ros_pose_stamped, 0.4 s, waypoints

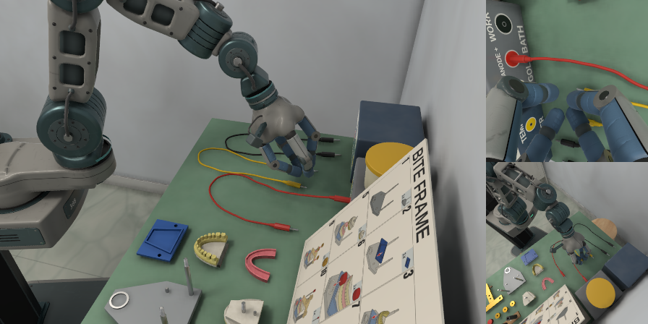R 665 -17 65, 46 -16 -87, -28 90 -32, 19, tips 0 -26 158, 13 0 158, 0 12 158, -18 0 157. Base. Camera 533 -682 607, 1 78 -62, 100 -3 -2
pose: {position: {x: 0.6646, y: -0.0166, z: 0.0646}, orientation: {x: -0.179, y: 0.950, z: -0.128, w: 0.220}}
gripper: {position: 0.0192}
thumb: {thumb_x: 0.0000, thumb_y: -0.0264, thumb_z: 0.1575}
index: {index_x: 0.0128, index_y: 0.0000, index_z: 0.1578}
middle: {middle_x: 0.0000, middle_y: 0.0119, middle_z: 0.1576}
ring: {ring_x: -0.0178, ring_y: 0.0000, ring_z: 0.1574}
base: {forward: 0.0000, left: 0.0000, turn_left: 0.000}

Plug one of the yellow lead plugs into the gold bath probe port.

pose: {position: {x: 0.6568, y: -0.0103, z: 0.0546}, orientation: {x: -0.178, y: 0.950, z: -0.128, w: 0.221}}
gripper: {position: 0.0243}
thumb: {thumb_x: 0.0000, thumb_y: -0.0214, thumb_z: 0.1575}
index: {index_x: 0.0218, index_y: 0.0000, index_z: 0.1578}
middle: {middle_x: 0.0000, middle_y: 0.0219, middle_z: 0.1576}
ring: {ring_x: -0.0218, ring_y: 0.0000, ring_z: 0.1574}
base: {forward: 0.0001, left: 0.0000, turn_left: 0.000}
